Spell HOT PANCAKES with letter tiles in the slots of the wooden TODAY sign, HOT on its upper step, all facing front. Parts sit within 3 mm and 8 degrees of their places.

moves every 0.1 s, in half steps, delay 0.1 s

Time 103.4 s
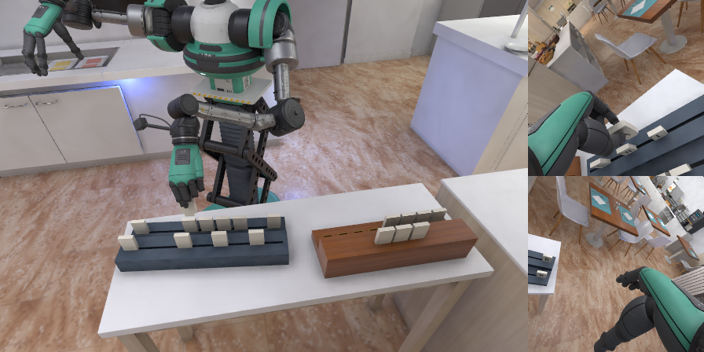C541 R362567450500600500460501408096t515488623i521606624m504606625r487607622l472604602e334555541 L450629379499600498493502600000t515464624i516442625m507456565r490459557l479459552e510615450

L616506508500498500500
L616508508500496500500r500499499
L616508508
L616506510500498500500
L614506510500498500500
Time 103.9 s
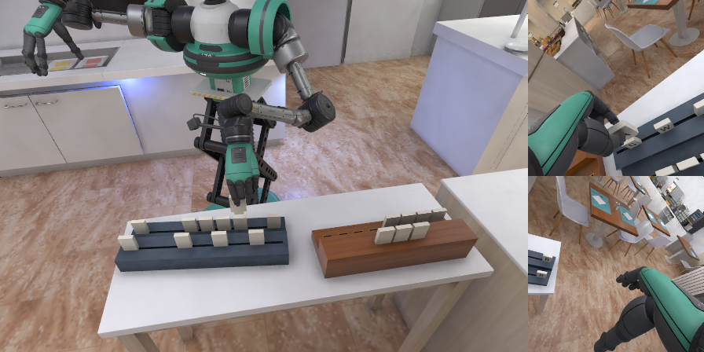C541 R362567450500600500460500408096t515488623i521606624m504606625r487607622l472604602e334555541 L481631382499600497491503600001t515464624i516442625m507455562r490457556l478458551e535617459

L614506510500496500500
L614506508
L614506508500498498500
L614506510498496498500
L616506510
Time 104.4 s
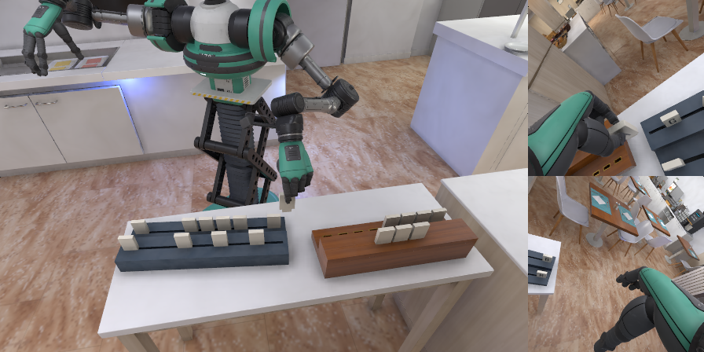C541 R362567450500600500460500408096t515488623i521606624m504606625r487607622l472604602e334555541 L512632384500600496489504599001t515464624i516442625m507455562r490457556l478458551e556613474

L616506510500496500500
L614506510
L614510510500496498500
L614514510
L612522510498498500500
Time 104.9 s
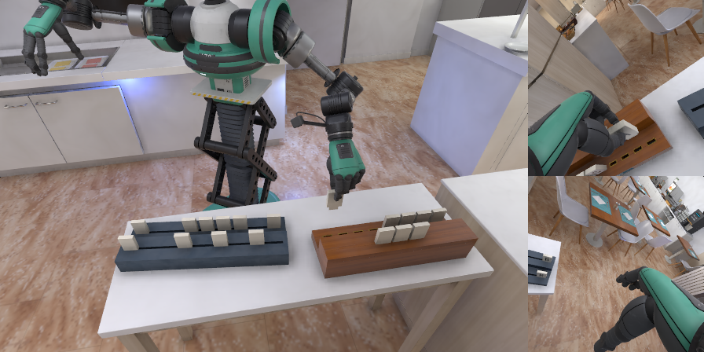C541 R362567450500600500460500408096t515488623i521606624m504606625r487607622l472604602e334555541 L543634387500600495486504599001t515464624i516442625m507455562r490457556l478458551e563613490

L608532510498496500500
L598548509
L584562507
L562574507500498498500
L538576504t502489497
